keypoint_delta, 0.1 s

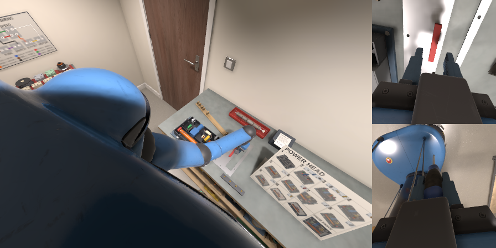R 233 931 -145, 0 100 0, 66 0 -75, 30. L 331 841 366, -1 100 0, 71 1 -71, 40. Base. Head 44 56. Camera 1728, 0 83 56, 100 0 0

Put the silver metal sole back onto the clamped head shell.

R500500500519499478480499523 L498503501503500500503500500 B500500500
